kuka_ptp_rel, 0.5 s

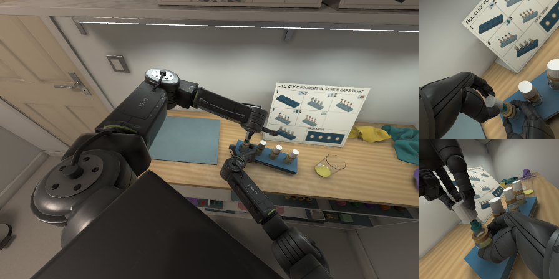R joints 30 -8 -71 68 -43 -72 161, 545 133 907, 73 51 -45, 57 -82 0, 29, tips 12 17 104, 20 58 105, 5 59 105, -9 36 47, -18 35 43. L joints 84 37 -102 106 43 -78 97, 550 137 994, 0 0 -100, -95 -31 0, 19, tips 13 -21 104, 20 -51 105, 6 -54 105, -9 -36 47, -18 -35 43. Torso joints 818. Base. Head 36 52. Camera 115 46 1481, 49 36 -79, 59 -81 0

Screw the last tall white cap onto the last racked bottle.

R: PTP_REL {A1 0.02, A2 0.03, A3 0.03, A4 0.17, A5 0.06, A6 -0.08, A7 -0.13}
R: GRIP(14.0)
L: PTP_REL {A1 0.33, A2 -0.24, A3 -1.85, A4 -0.46, A5 -0.35, A6 1.68, A7 0.67}
L: GRIP(3.8)
